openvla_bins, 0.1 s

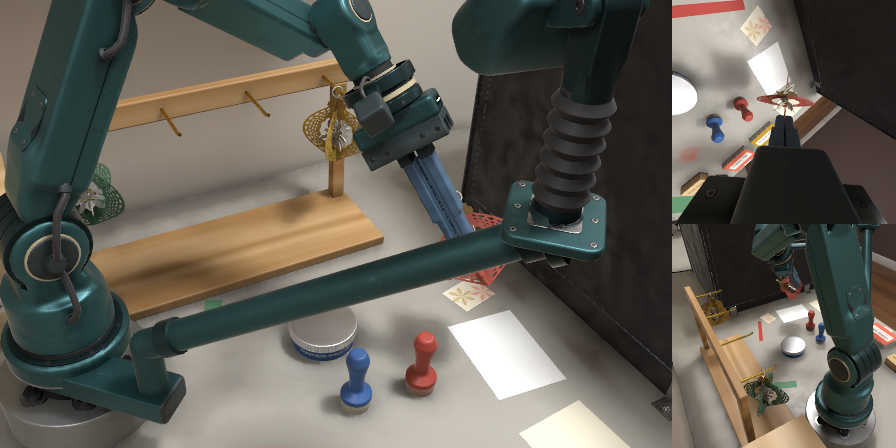R 119 13 683, 49 85 21, 83 -38 -40, 1. Camera 578, 2 -80 -60

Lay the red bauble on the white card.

137 139 127 118 132 125 1
